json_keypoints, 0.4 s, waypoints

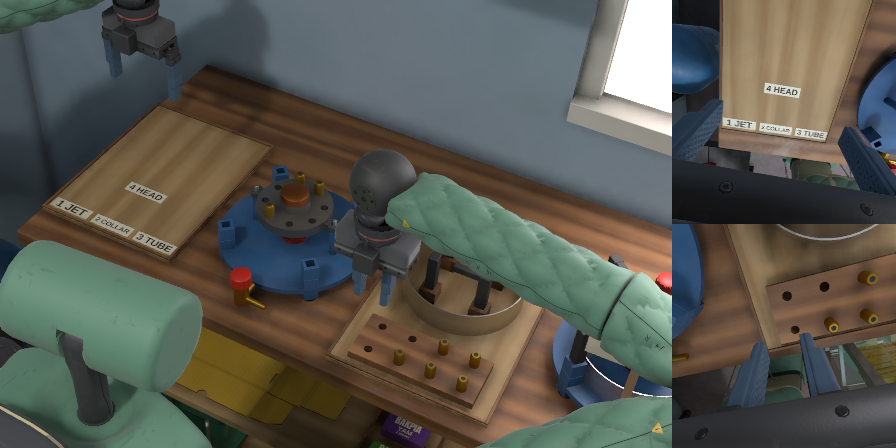R 467 -161 121, 1 0 -100, 0 -100 0, 30. L 606 329 222, 0 0 -100, -5 -100 0, 110. Camera -453 -546 1188, 65 32 -69, 47 -88 4
{"right": {"points": [465.4, -161.6, 241.0, 466.8, -136.3, 121.1, 466.8, -186.6, 121.0]}, "left": {"points": [605.4, 329.7, 342.1, 602.4, 264.3, 222.3, 609.0, 394.1, 221.8]}}

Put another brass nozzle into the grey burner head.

{"right": {"points": [445.0, -221.4, 200.3, 444.8, -196.1, 80.4, 444.8, -246.4, 80.3]}, "left": {"points": [605.2, 328.7, 342.4, 602.1, 263.4, 222.6, 608.8, 393.2, 222.2]}}
